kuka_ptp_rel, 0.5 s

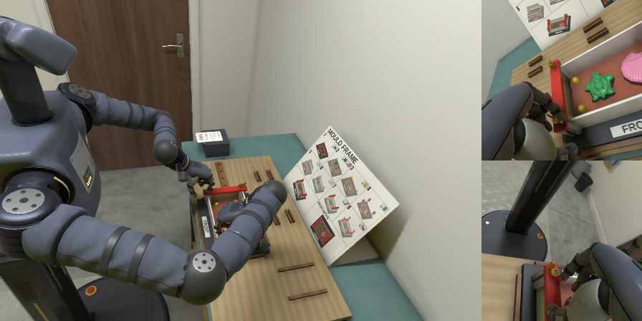R joints 80 29 -90 77 119 -92 -105, 485 -115 108, 0 0 -100, -88 48 0, 20, tips 14 24 124, 14 74 125, 6 44 74, -10 40 65, -22 39 60. L joints 54 30 -74 130 25 -112 92, 429 85 108, 0 0 -100, -97 -23 0, 19, tips 15 -24 124, 16 -72 125, 7 -43 74, -10 -40 66, -21 -39 60. Torso joints 709. Base. Camera 328 -667 847, 23 75 -62, 97 -24 7

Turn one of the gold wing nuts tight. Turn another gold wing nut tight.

R: PTP_REL {A1 0.31, A2 -0.77, A3 -0.41, A4 -2.01, A5 -0.67, A6 -3.72, A7 -5.63}
R: GRIP(14.7)
R: SET_index({index_x 0.4, index_y -3.9, index_z -0.3})
L: PTP_REL {A1 2.48, A2 0.42, A3 -2.98, A4 0.59, A5 2.12, A6 -2.68, A7 7.39}
L: GRIP(14.4)
L: SET_index({index_x -0.5, index_y 1.3, index_z -0.1})
